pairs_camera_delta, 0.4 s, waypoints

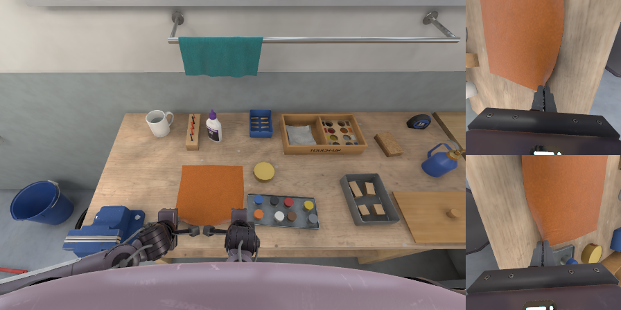R 19 224 714, 0 7 100, 0 -100 7, 2. L -191 223 714, 0 6 100, 0 100 -6, 2. Base. Head 0 56. Camera 739, 0 -56 -83

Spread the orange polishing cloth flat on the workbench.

R: position x=+0 y=-1 z=-6 rotation rx=-3.6 ry=+0.0 rz=-0.1 grip=+38 | L: position x=+1 y=-1 z=-7 rotation rx=-4.5 ry=+0.3 rz=+0.3 grip=+38 | base forward=+0 left=+0 turn_left=+0.0
